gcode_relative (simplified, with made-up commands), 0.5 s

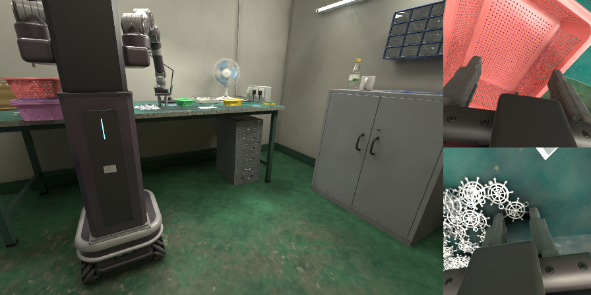R 475 -372 764, 0 0 -100, -42 -91 0, 34. L 328 239 1013, -1 0 -100, 19 -98 0, 94. Base. Camera -1107 -64 963, 84 -43 -32, -45 -89 2

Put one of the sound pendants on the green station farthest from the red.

T1 G91 G1 X-0.3 Y0.6 Z43.7 A0.0 B0.0 C0.0 S27.9
